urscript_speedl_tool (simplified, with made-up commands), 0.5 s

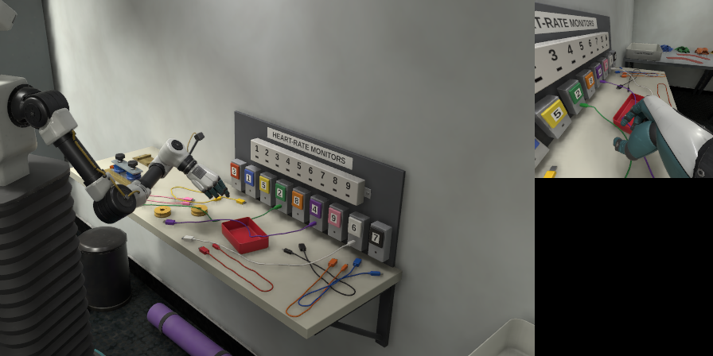R -143 848 1783, 49 81 31, 61 -6 -79, 13, tips 15 27 124, 15 67 126, 6 44 74, -10 40 66, -21 39 60. Base. Camera 1829, 0 41 91, 100 -1 0

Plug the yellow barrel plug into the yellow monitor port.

speedl(in_tool([0.001, 0.000, 0.001, -0.01, 0.02, 0.03]), a=5)
rq_move(220)
set_thumb([0.000, 0.000, 0.000])
set_index([0.000, 0.000, 0.000])
set_middle([0.000, 0.000, 0.000])
set_ring([0.000, 0.000, 0.000])
set_little([0.000, 0.000, 0.000])
set_base([0.000, 0.000, 0.000])
